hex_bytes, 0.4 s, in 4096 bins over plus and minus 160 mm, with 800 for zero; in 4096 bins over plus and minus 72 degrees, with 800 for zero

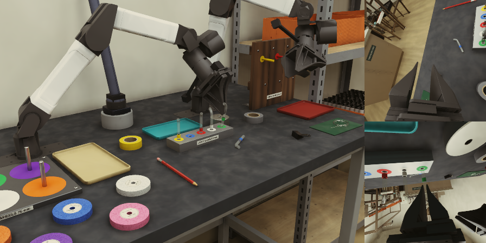R 113 343 1069, 60 67 -45, 60 0 80, 7. L 305 224 1057, -19 60 -77, -53 60 60, 34. Camera 417, 0 33 94, 100 1 0

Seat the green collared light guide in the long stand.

8AE80380A80A6F2801FFF8008008008008008008CE
